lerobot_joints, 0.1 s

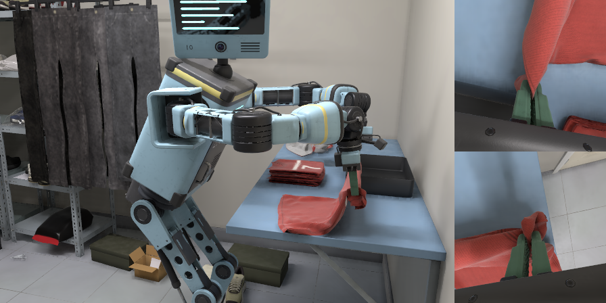R joints 119 42 -91 93 84 -85 51, 581 -231 956, 17 -1 -99, 1 -100 1, 6. L joints 118 25 -89 82 97 -79 -34, 577 80 961, 3 -24 -97, -100 -1 -3, 3. Torso joints 411. Base. Camera 567 -1427 1361, -29 93 -25, 96 29 0
{"right_j1.pos": 119.1, "right_j2.pos": 41.6, "right_j3.pos": -91.1, "right_j4.pos": 92.9, "right_j5.pos": 84.3, "right_j6.pos": -85.0, "right_j7.pos": 50.9, "right_grip.pos": 6, "left_j1.pos": 117.9, "left_j2.pos": 25.5, "left_j3.pos": -89.3, "left_j4.pos": 81.8, "left_j5.pos": 97.4, "left_j6.pos": -79.3, "left_j7.pos": -33.7, "left_grip.pos": 2, "t1.pos": 411.2, "forward.pos": 0.0, "left.pos": 0.0, "turn_left.pos": 0.0}

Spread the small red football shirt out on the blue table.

{"right_j1.pos": 117.7, "right_j2.pos": 39.8, "right_j3.pos": -91.5, "right_j4.pos": 89.4, "right_j5.pos": 82.7, "right_j6.pos": -83.4, "right_j7.pos": 49.3, "right_grip.pos": 4, "left_j1.pos": 115.9, "left_j2.pos": 23.7, "left_j3.pos": -88.5, "left_j4.pos": 75.6, "left_j5.pos": 98.7, "left_j6.pos": -79.2, "left_j7.pos": -38.8, "left_grip.pos": 3, "t1.pos": 411.2, "forward.pos": -0.1, "left.pos": 0.0, "turn_left.pos": 0.0}
